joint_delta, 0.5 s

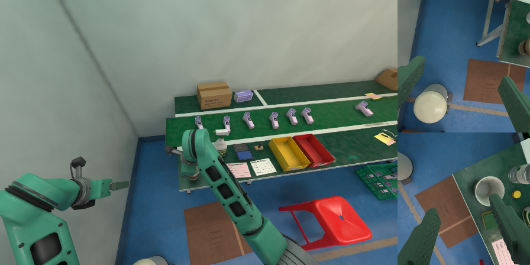R joints -13 -11 69 59 140 127 -93, 523 -89 322, 24 15 -96, 87 -47 14, 62. L joints -2 -7 62 71 140 131 -61, 549 182 375, 37 -15 -92, -34 -94 2, 96. Torso joints 396. Base. Head -26 50. Camera 269 -34 864, 58 -28 -77, -44 -90 0

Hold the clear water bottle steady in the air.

R584503423571586378743485 L372577419488576286717497 B500500500 E500500
